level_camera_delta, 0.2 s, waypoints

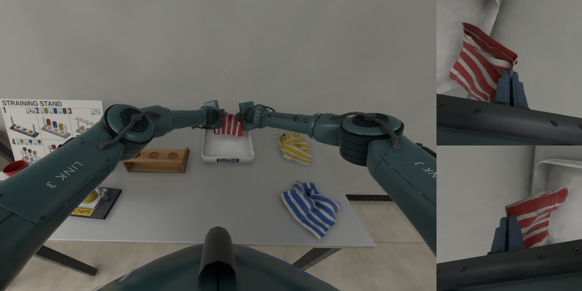R 101 417 656, -20 49 85, 15 87 -46, 3. L 2 414 659, 20 49 85, -23 -82 52, 3. Base. Head 0 43. Camera 575, 0 68 73, 100 0 0

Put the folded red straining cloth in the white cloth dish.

R501522498501500499501 L498523498500493490501 B500500500 E501500
